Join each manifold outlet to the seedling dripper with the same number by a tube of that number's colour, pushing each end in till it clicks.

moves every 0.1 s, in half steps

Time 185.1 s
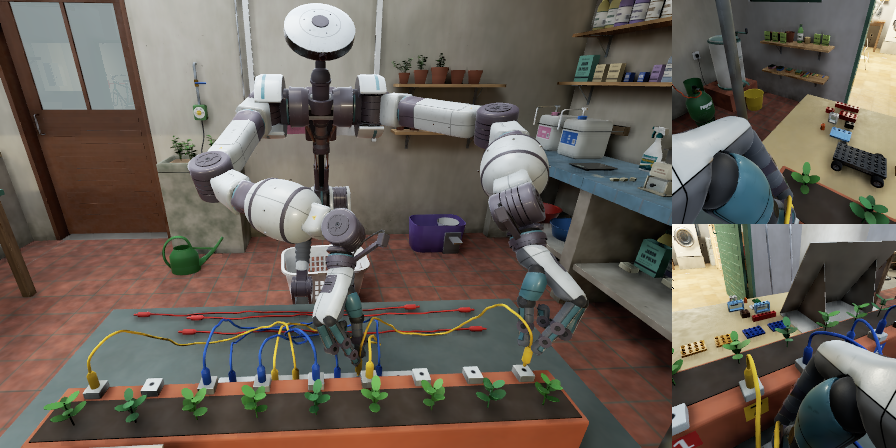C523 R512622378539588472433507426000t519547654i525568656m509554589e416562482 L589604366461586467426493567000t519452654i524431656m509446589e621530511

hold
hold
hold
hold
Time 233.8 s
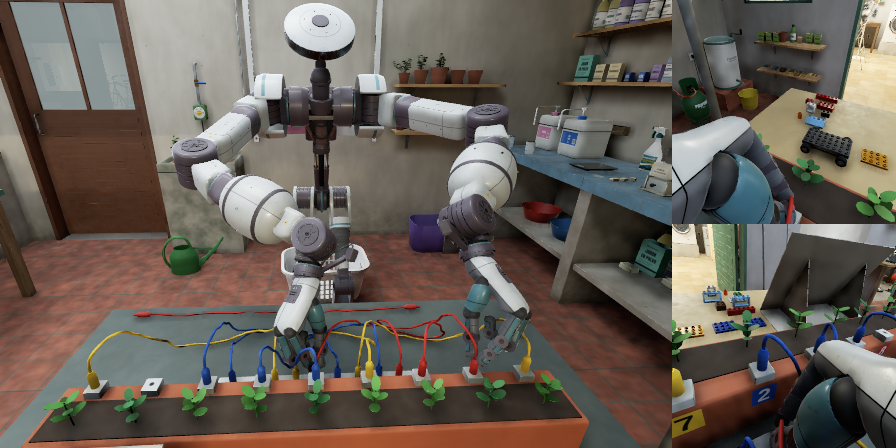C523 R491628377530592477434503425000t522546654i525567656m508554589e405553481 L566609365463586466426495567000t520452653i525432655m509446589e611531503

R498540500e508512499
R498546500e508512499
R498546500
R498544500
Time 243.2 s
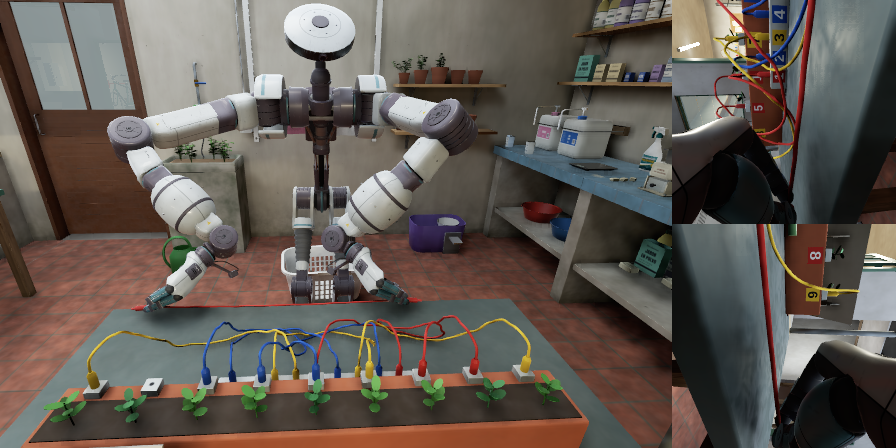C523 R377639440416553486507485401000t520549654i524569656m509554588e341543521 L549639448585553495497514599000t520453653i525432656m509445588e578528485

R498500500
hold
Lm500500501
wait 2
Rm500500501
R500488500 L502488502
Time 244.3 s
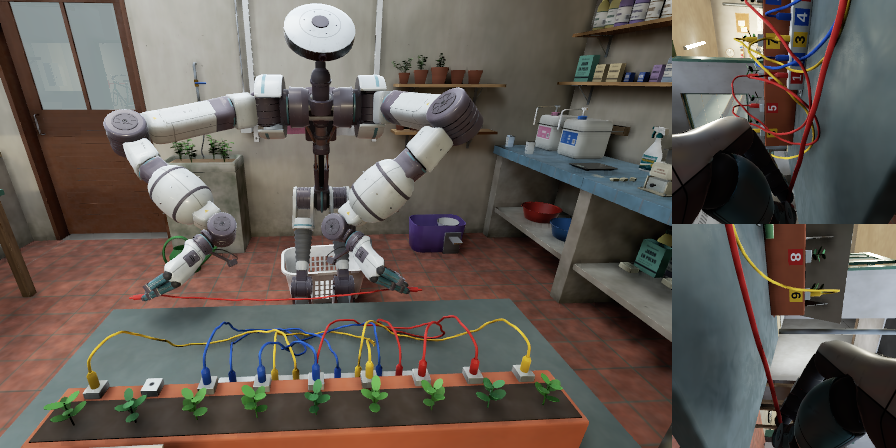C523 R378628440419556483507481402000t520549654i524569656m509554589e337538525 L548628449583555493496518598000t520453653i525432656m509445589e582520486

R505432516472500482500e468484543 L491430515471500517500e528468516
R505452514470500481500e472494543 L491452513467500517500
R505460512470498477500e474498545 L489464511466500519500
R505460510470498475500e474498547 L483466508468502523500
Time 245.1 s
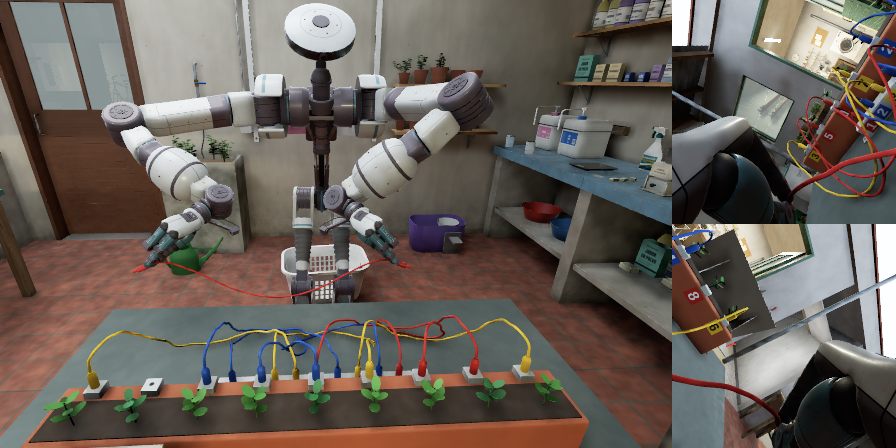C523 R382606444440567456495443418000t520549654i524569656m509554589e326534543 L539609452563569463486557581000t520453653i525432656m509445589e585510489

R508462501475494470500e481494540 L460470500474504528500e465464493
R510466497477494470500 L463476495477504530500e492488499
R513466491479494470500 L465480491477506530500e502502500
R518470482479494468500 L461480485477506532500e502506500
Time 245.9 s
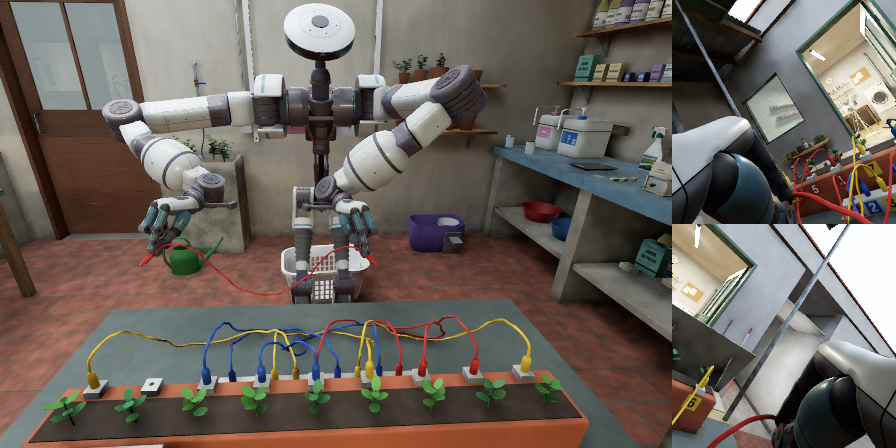C523 R390594436477571433470430435000t520549654i524569656m509554589e322532551 L518599445526573437462568563000t520453653i525432656m509445589e582509488

R535476441493492463500 L429480446489506539500
R538482434495494464500 L427486442491506537500
R540482426495496466500 L420484435493506533500e481522492
R537488420497496470500 L417488431495506531500e471518489
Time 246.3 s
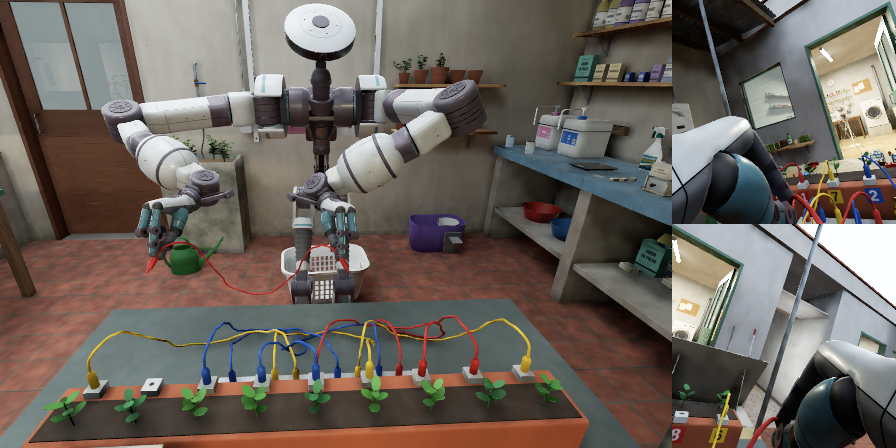C523 R399589423499571430455437436000t520549654i524569656m509554589e325532545 L502596433505573432448560561000t520453653i525432656m509445589e583517487

R539490416500496474500 L417488427497504528500e465518487
R538490414506498473500 L421488423503504528500e469518489
R540486408512498473500 L426488418511502529500e473514490
R535488402520498472500e538484434 L432488414517502531500e479512492
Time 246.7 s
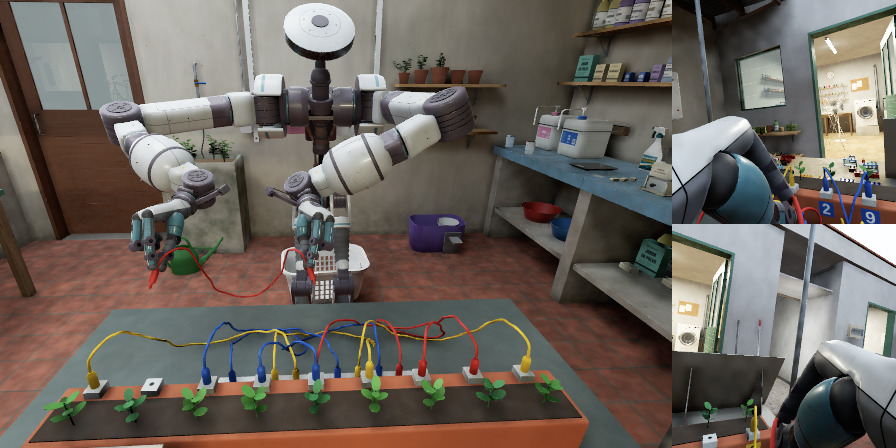C523 R408587405514573433445449433000t520549654i524569656m509554589e331532533 L485593417489574434438547562000t520453653i525432656m509445589e576520484

R533490399524500472500e544480430 L436490409521502532500e479514494
R529492395526502474500e550480427 L443494407523500532500e479516494
R527496393526502474500e556482427 L451496406523498532500e477518494
R522502392528504475500e563482424 L459506405525496530500e469522493
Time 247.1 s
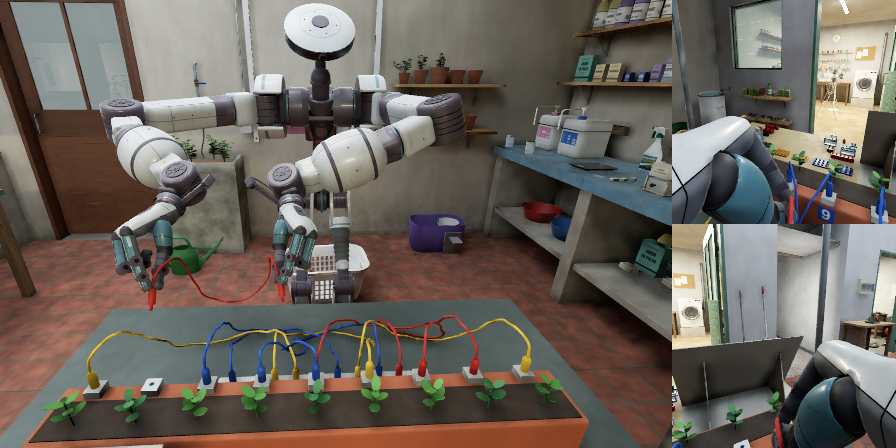C523 R414586386527578444438470427000t520549654i524569656m509554589e341528518 L474592401475579444430525567000t520453653i525432656m509445589e570524483

R522508392528506479500e573482419 L461516405526496526500e457526490
R521520400531504487500e583484418 L466540413530498519500e445534489
R518540414532502495500e585492422 L471568424531500511500e435542490
R512546435526502500500e577502437 L479588442524500504500e433548492
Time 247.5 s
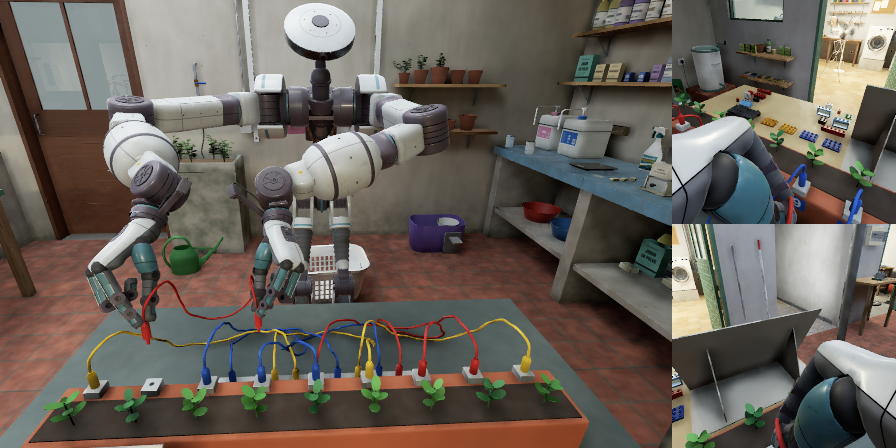C523 R420590364538585463434497425000t520549654i524569656m509554589e357525502 L465600381463584462426498567000t520453653i525432656m509445589e559530481

R508558459516500503500e556516457 L485604463514500501500e442558497
R502556478e534522477 L490598481506500499500e460556502
R499544492 L495580492e474546504
R500530500 L498554500e486532503
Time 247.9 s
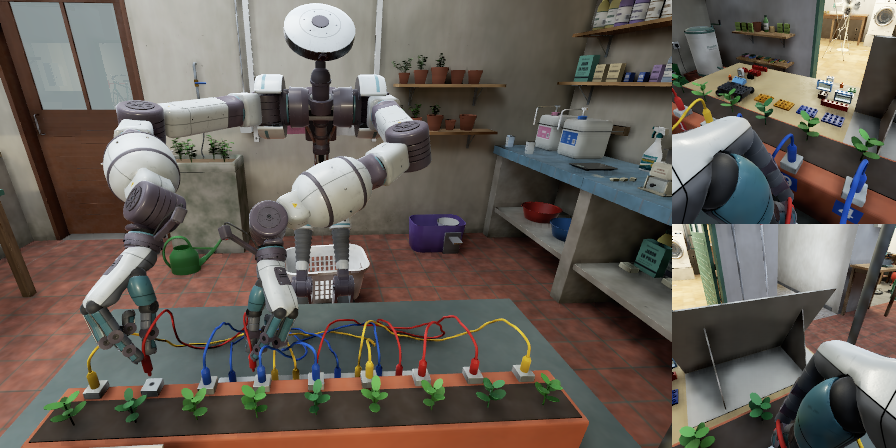C523 R421600358537588470434502425000t520549654i524569656m509554589e366529495 L463617376462587468426492567000t520453653i525432656m509445589e550541481

R500512500 L500524502e496514502
hold
hold
hold
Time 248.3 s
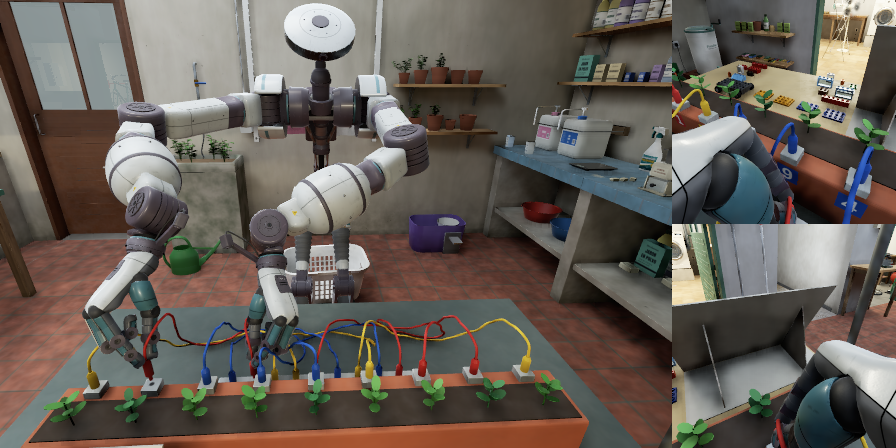C523 R421603358537588469434501425000t520549654i524569656m509554589e366529495 L463622376462587468426493567000t520453653i525432656m509445589e549543481

L500502500
hold
L498502500
R500500500 L498502500
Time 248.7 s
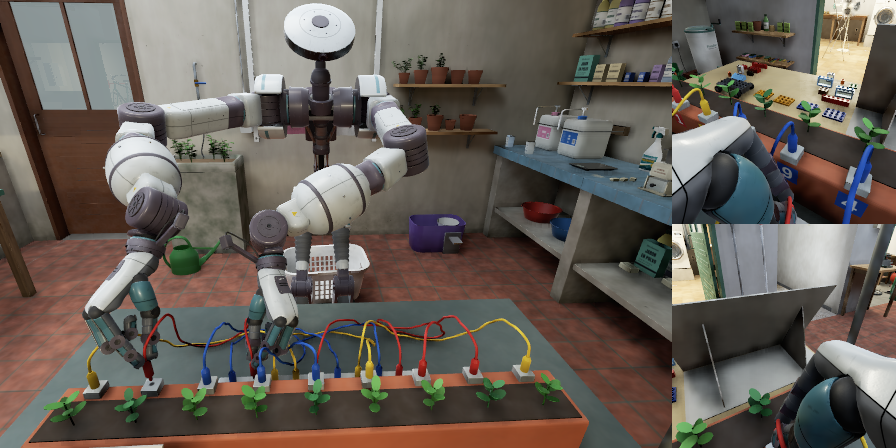C523 R421603358537588469434501425000t520549654i524569656m509554589e366530495 L463623376463587468426493567000t520453653i525432656m509445589e549543481

hold
hold
R500506500 L500506500
R500512500 L498512500
R500514500 L498516500
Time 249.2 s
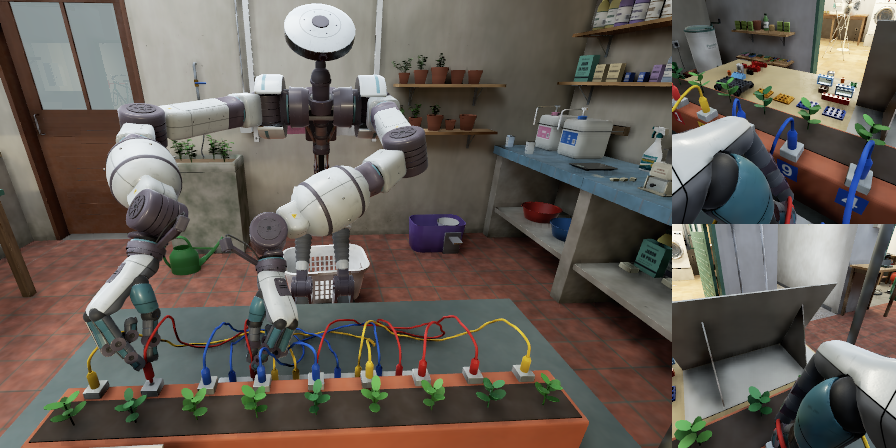C523 R421605358537588469434501425000t520549654i524569656m509554589e366530495 L462625376462587468426493567000t520453653i525432656m509445589e548544481

R500512500500502500500 L500514498498500500500
R500512500 L502512500
R500512500 L500512500
R500510500 L500510500
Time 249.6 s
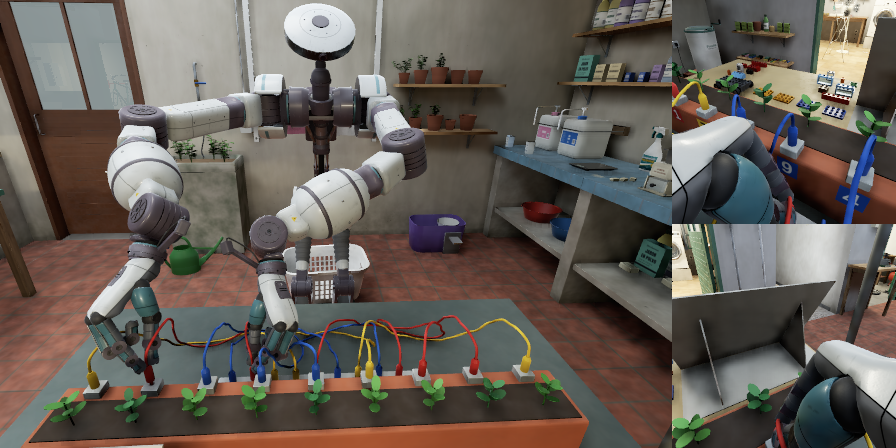C523 R421606358536588468433501426000t520549654i524569656m509554589e367531495 L462626376463587467426494567000t520453653i525432656m509446589e548545481

hold
hold
hold
R500512496 L500512496
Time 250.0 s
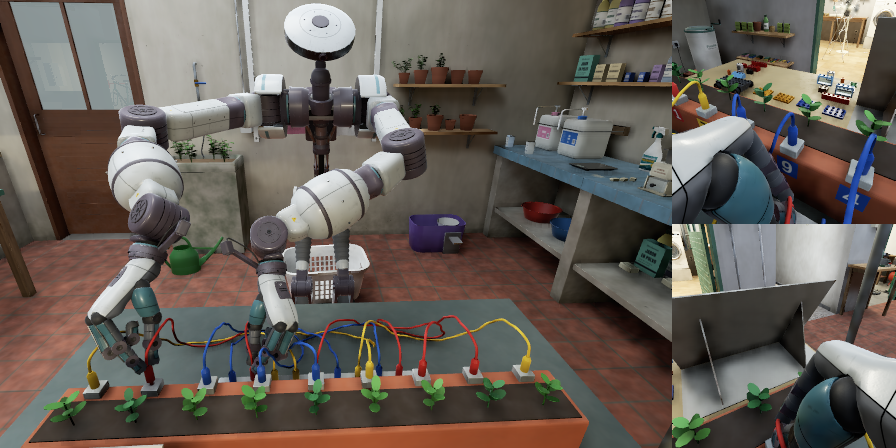C523 R421606358536588468433501426000t521549654i524569656m509554589e367532495 L462626376463586467426494567000t520453653i525432656m509446589e548545481

R500516496 L500518496
R500522496 L500524496
R500526496 L500528496
R500530496 L500528496
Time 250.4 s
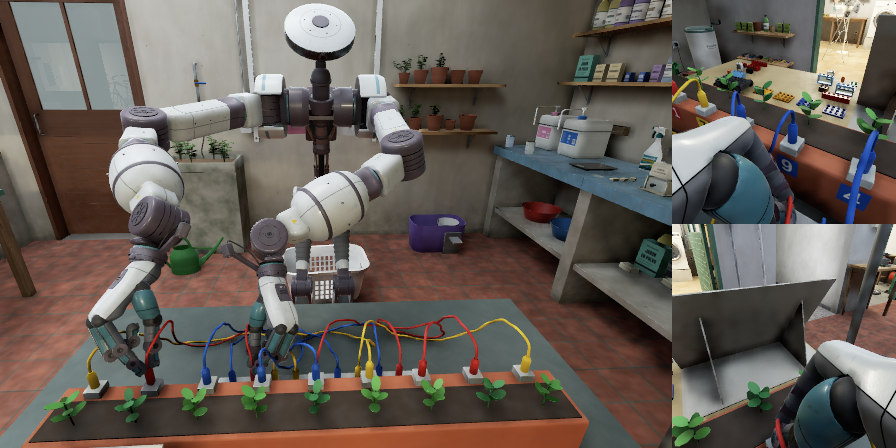C523 R421608358537587468433501426000t521549654i524568656m509554589e367533495 L463627376463586466426494567000t520453653i525432656m509446588e547547481

R498534496 L500534496e492510501
R497540494 L499540494e492512503
R495546492502500502500 L499544492e490516503
R497548492 L499550492
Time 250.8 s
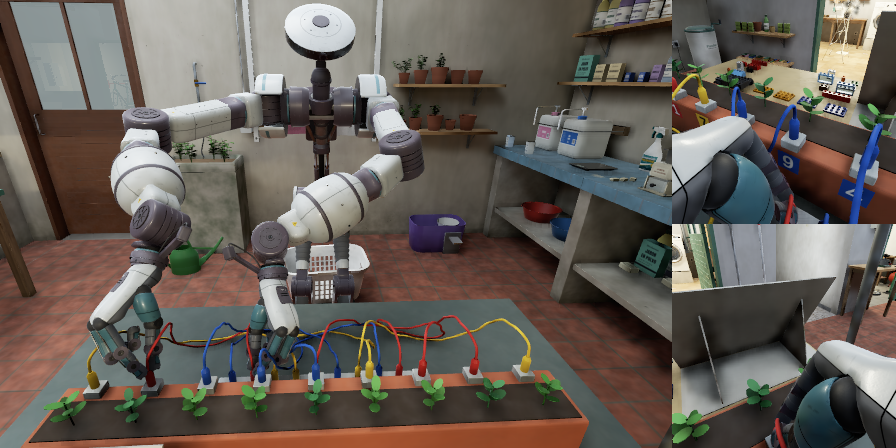C523 R421609358537587467433500426000t521549654i525569656m509554589e368534494 L463629376462586466426494567000t522453654i525432656m509446588e547547482

R497548494 L499546490
R499550492 L499548492
R501544490 L499544490
R501526492e502496498 L495526490
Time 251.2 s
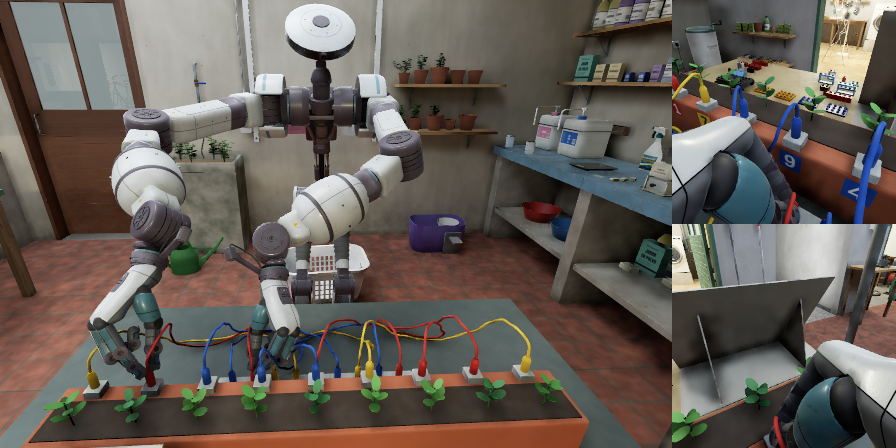C523 R420610358537587467433500426000t524549654i524569656m509554589e368535495 L463630377463586465426495567000t524454654i525432656m509446588e546548482

R503508492e500486498 L493506491
R503500494 L493496491
R504494496 L495492492
R504494496 L495494494
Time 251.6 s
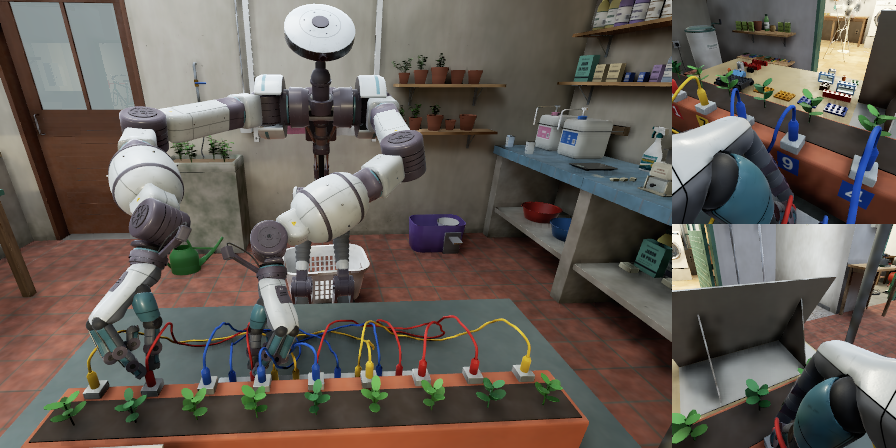C523 R420609358536588468433501426000t522548654i524569656m509554589e367533495 L463628376463587467426494567000t520453653i525433655m509446588e548547481

hold
L498500498
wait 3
Rt501504498i501496498m500500501 Lt502497499i500503499m500500502
Rt500496499i499504499m500500502 Lt502505499i499495499m500500504
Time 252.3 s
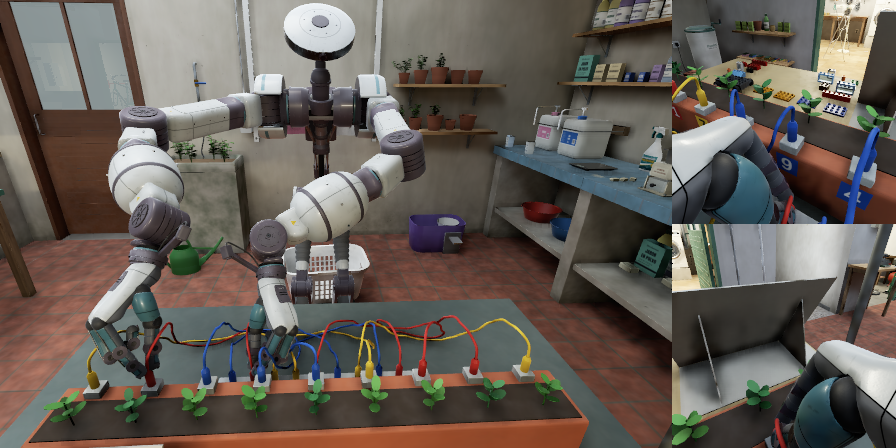C523 R421608358536588469433501426000t521548654i524568656m509554589e367532495 L463628376463587467426494567000t520452653i525432656m509446588e547546481

Rt500490499i499509499m500500503 Lt502510500i499490499m500500504
Rt501489500i499510500m500500503 Lt502510500i499489499m499499504
Rt501491500 Li499490500
Rt500496500 Li499495500m499499502
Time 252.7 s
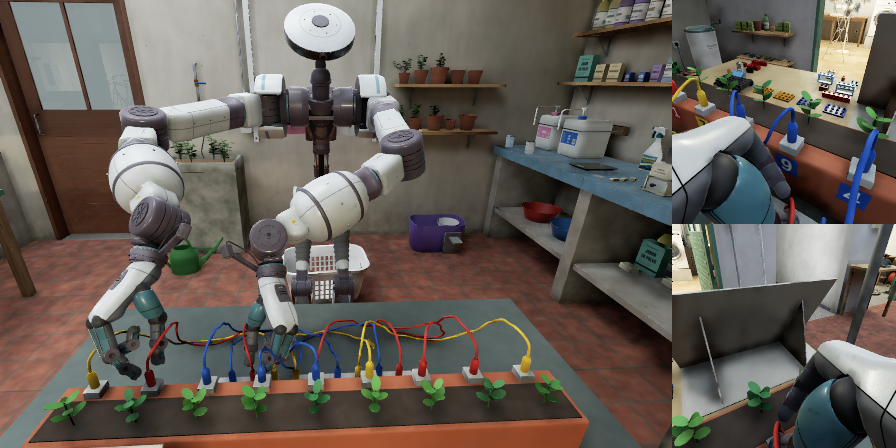C523 R421608358536588468433501426008t521538653i524578655m509554593e367532494 L462628376463587467426494567007t521462653i524422654m508446592e547546481

Rt500499500 Li500499500m500500502
Lm500500502
hold
R498502500t500501500 L502502500
R496494504 L504494502
R491482509 L511482507
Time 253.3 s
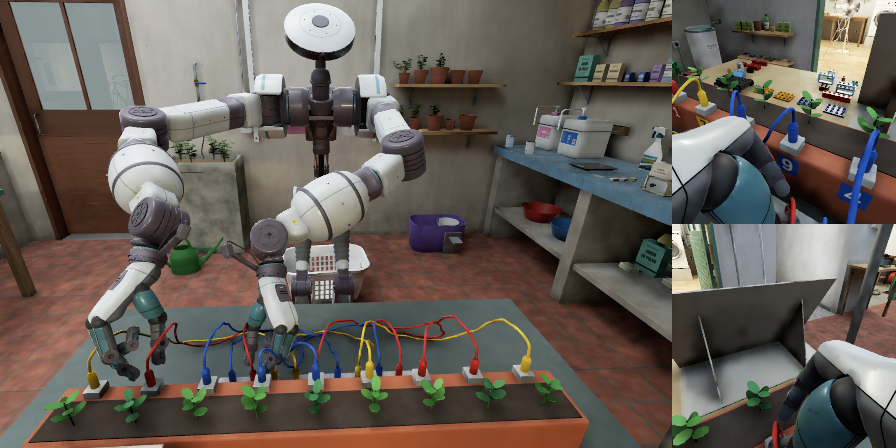C523 R421608358536588468433501426009t521538653i524578655m509554593e367532495 L463628376463587467426494567009t522462653i524421654m508446594e548546481

R478464518 L524466516m500499500e540472498
R464452529 L539454529m500500499e560462501
R456440546500496502500 L554442537502504500500e581454505
R455436560502492504500 L562438545502506498500e589452510
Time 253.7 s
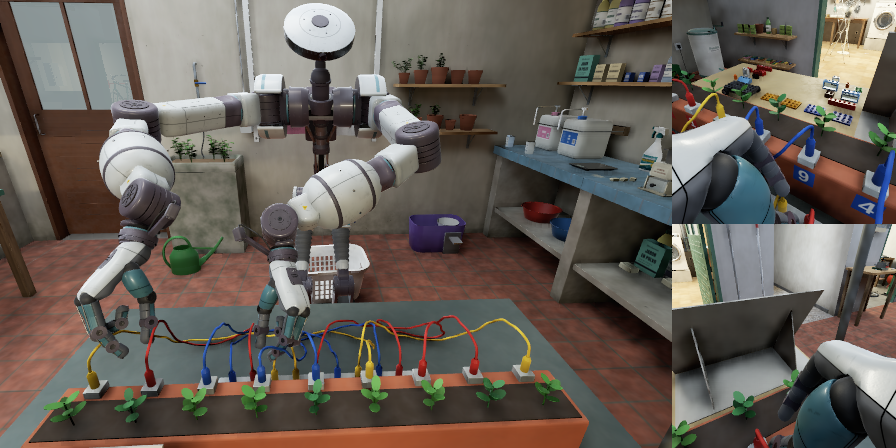C523 R414598363536588468434500425008t521538653i524579655m509554593e358527501 L470619381462587467426494567009t522463653i524421654m508446594e560539482

R456438572505488506500 L568436546504508496500e594450516
R461446580505486508500 L570438546503508494500e590450520
R468456589505486508500 L572442546503510494500e591450524
R474462595505486508500 L573444548503510494500e589452528
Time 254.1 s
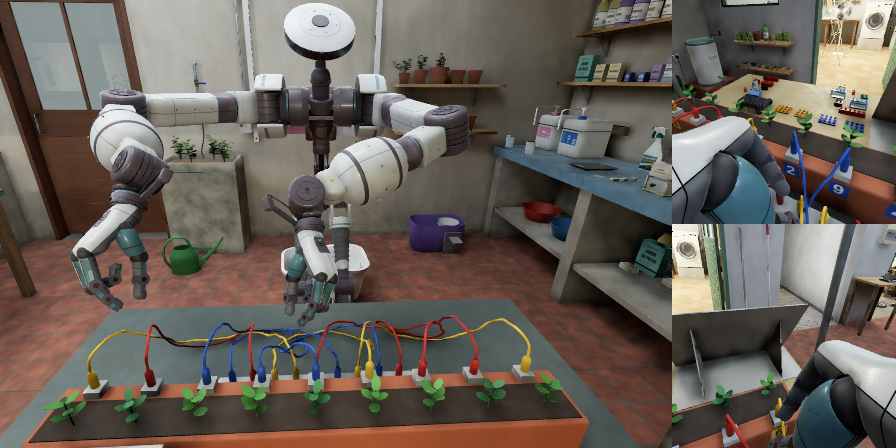C523 R406587380533590473440498420008t521538653i524579655m509554593e344520514 L484606391464588470430496571009t522463653i524421654m508446593e578529486

R481472598505484510500 L575448549503510494500e589456534
R483478602505482510500 L577448549503510494500e590458540
R485484604507482509500 L579452551505510493500e588460544
R485490604507482509500 L581456551505510493500e583462547
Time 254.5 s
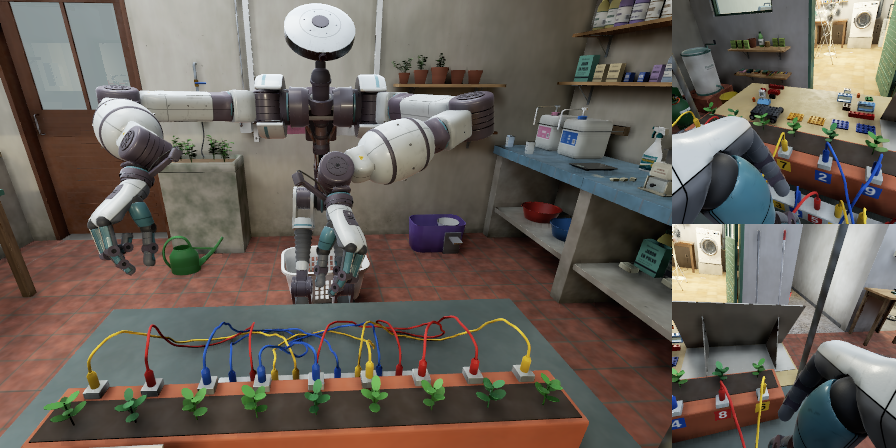C523 R402582401529593478449496414008t521538653i524579655m509554593e332518530 L499596401466590474435497576009t522463653i524421654m508446593e596520493

R487492604507480511500 L581458551503512492500e583464553
R487498600507478513500 L583462553503512492500e581466557
R487500581507480511500 L583466555503512492500e580472561
R489500557505484510500 L583470553505512493500e578474565
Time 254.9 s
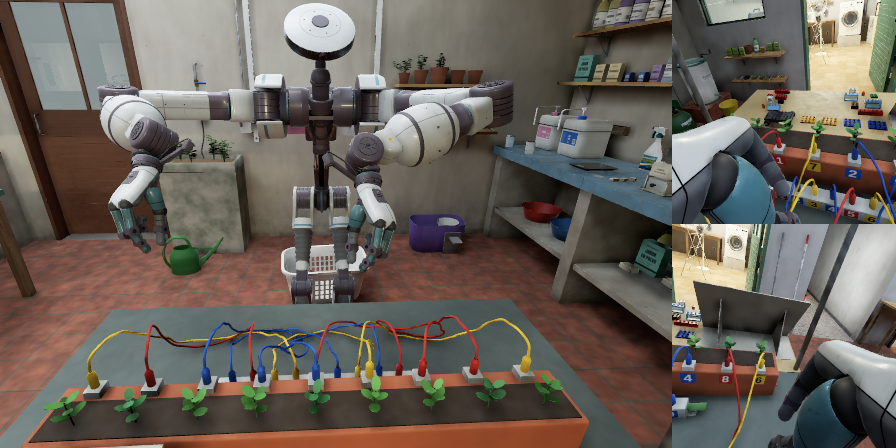C523 R399581421524596485462495408008t521538653i524579655m509554593e325518545 L516588412469592478441500581009t522463653i524421654m508446593e613514505

R495500529505490506500 L583472553505512491500e577478569
L585478553505512491500e575482574
L585480553505516490500e573486578
L583484551505518490500e567488578
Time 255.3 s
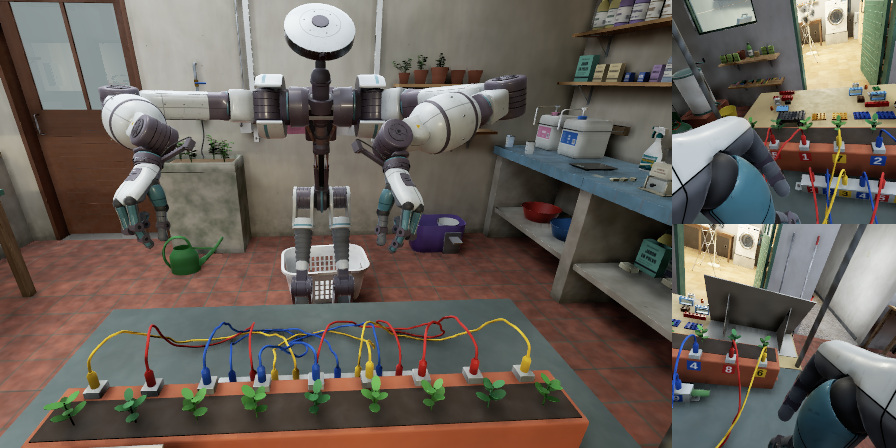C523 R398581424522597487466495406008t521538653i524579655m509554593e323518548 L531583422472594482447501585009t522463653i524421654m508446593e629510520

L568488544503516490500e552488568
L551490534503512492500e537492551
L528498518
hold
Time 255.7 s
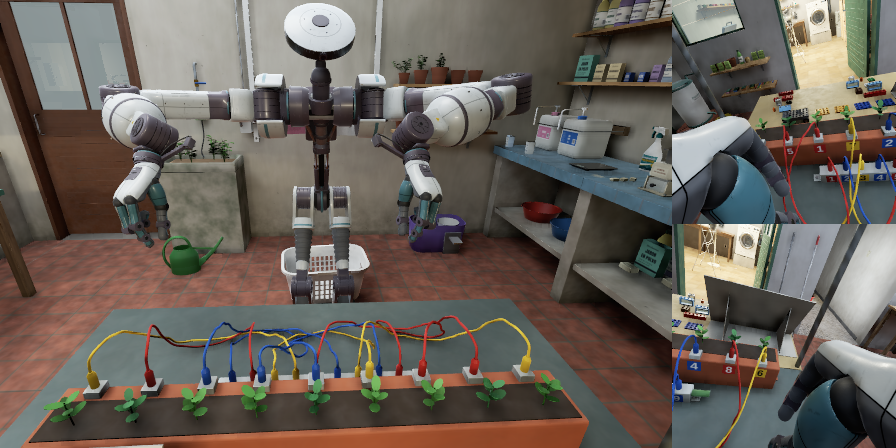C523 R398581425522597488466496406008t521538653i524579655m509554593e323518548 L545581432477596487457502590009t522463653i524421654m508446593e637509531

hold
L498498498
hold
hold
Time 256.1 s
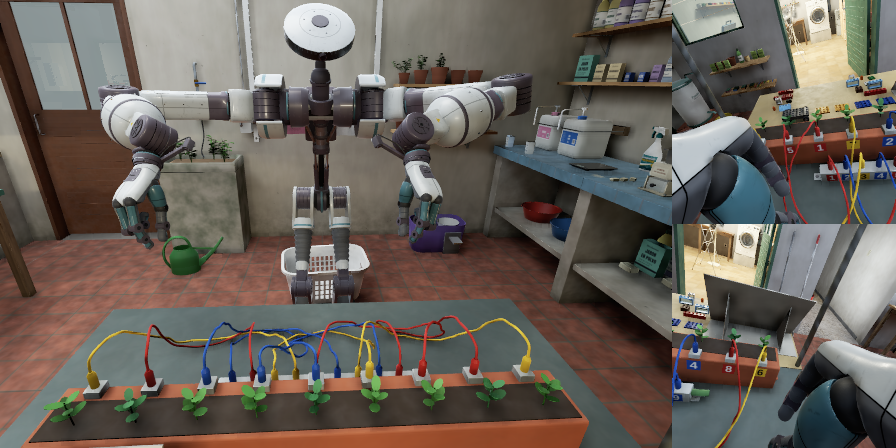C523 R398581424522597488466496406008t521538653i524579655m509554593e323518548 L545581431477596487457502590009t522463653i524421654m508446593e637509531

R500498502 L500500502
R500500502 L500498502
hold
hold
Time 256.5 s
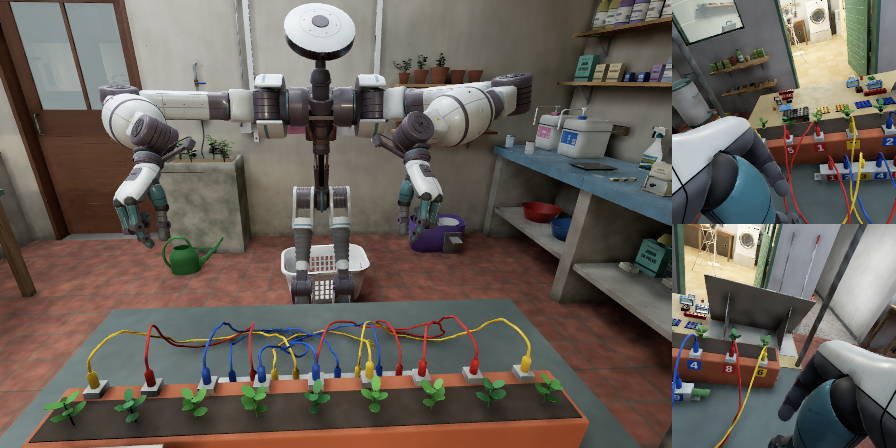C523 R398581425522597488466496406008t521538653i524579655m509554593e323518548 L545581431477596487457502590009t522463653i524421654m508446593e637509531

hold
hold
hold
hold
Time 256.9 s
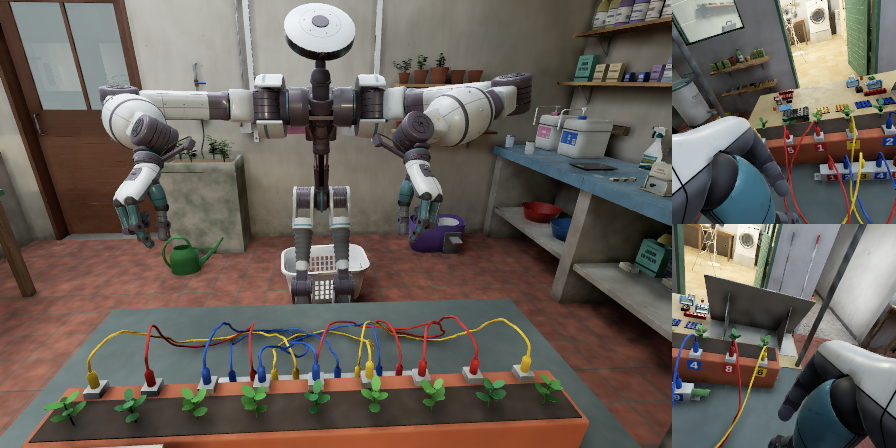C523 R398581425522597488466496406008t521538653i524579655m509554593e323518548 L545581431477596487457502590009t522463653i524421654m508446593e637509531

hold
hold
hold
hold
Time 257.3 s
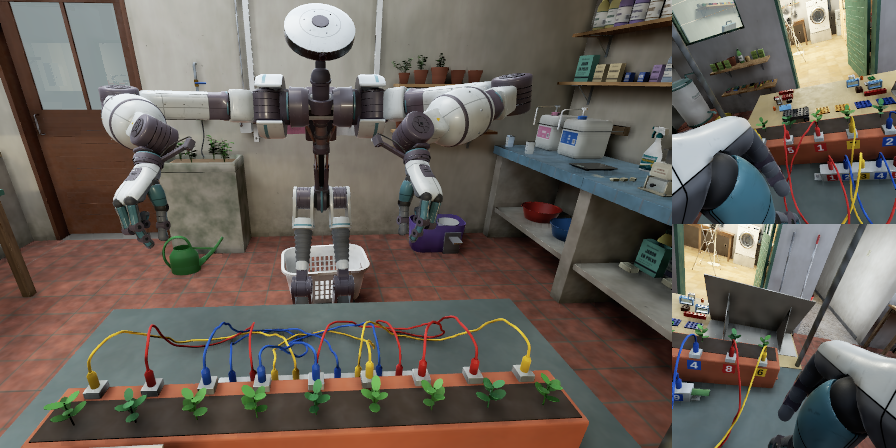C523 R398581425522597488466496406008t521538653i524579655m509554593e323518548 L545581431477596487457502590009t522463653i524421654m508446593e637509531

done
